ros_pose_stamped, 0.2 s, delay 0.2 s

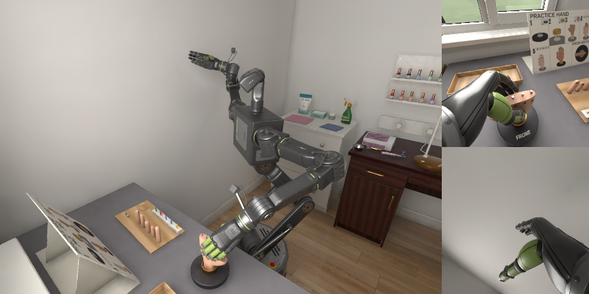R 273 -278 673, 88 39 27, 37 -92 14, 96, tips 15 -12 123, 21 106 124, 4 106 125, -13 107 122, -28 104 102. L 400 549 143, 36 -46 -81, -82 -57 -4, 40, tips 15 -19 124, 21 -74 126, 4 -74 125, -13 -74 122, -28 -76 109. Base. Camera 535 1161 789, -25 -87 -42, -96 27 1
right_pose: {position: {x: 0.2726, y: -0.2779, z: 0.6728}, orientation: {x: -0.581, y: -0.167, z: -0.789, w: 0.110}}
right_gripper: {position: 0.0960}
right_thumb: {thumb_x: 0.0150, thumb_y: -0.0120, thumb_z: 0.1231}
right_index: {index_x: 0.0211, index_y: 0.1057, index_z: 0.1242}
right_middle: {middle_x: 0.0039, middle_y: 0.1063, middle_z: 0.1253}
right_ring: {ring_x: -0.0125, ring_y: 0.1067, ring_z: 0.1216}
right_little: {little_x: -0.0281, little_y: 0.1044, little_z: 0.1022}
left_pose: {position: {x: 0.4002, y: 0.5493, z: 0.1426}, orientation: {x: 0.841, y: -0.445, z: 0.282, w: 0.123}}
left_gripper: {position: 0.0395}
left_thumb: {thumb_x: 0.0152, thumb_y: -0.0194, thumb_z: 0.1240}
left_index: {index_x: 0.0206, index_y: -0.0739, index_z: 0.1255}
left_middle: {middle_x: 0.0041, middle_y: -0.0738, middle_z: 0.1249}
left_ring: {ring_x: -0.0127, ring_y: -0.0744, ring_z: 0.1219}
left_little: {little_x: -0.0276, little_y: -0.0763, little_z: 0.1094}
base: {forward: 0.0000, left: 0.0000, turn_left: 0.000}

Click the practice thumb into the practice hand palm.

right_pose: {position: {x: 0.2724, y: -0.2783, z: 0.6728}, orientation: {x: -0.582, y: -0.166, z: -0.788, w: 0.111}}
left_pose: {position: {x: 0.3999, y: 0.5504, z: 0.1984}, orientation: {x: 0.843, y: -0.442, z: 0.281, w: 0.122}}
left_gripper: {position: 0.0512}
left_thumb: {thumb_x: 0.0151, thumb_y: -0.0137, thumb_z: 0.1240}
left_index: {index_x: 0.0207, index_y: -0.0798, index_z: 0.1255}
left_middle: {middle_x: 0.0042, middle_y: -0.0801, middle_z: 0.1249}
left_ring: {ring_x: -0.0127, ring_y: -0.0803, ring_z: 0.1219}
left_little: {little_x: -0.0276, little_y: -0.0825, little_z: 0.1095}
base: {forward: 0.0000, left: 0.0001, turn_left: 0.000}
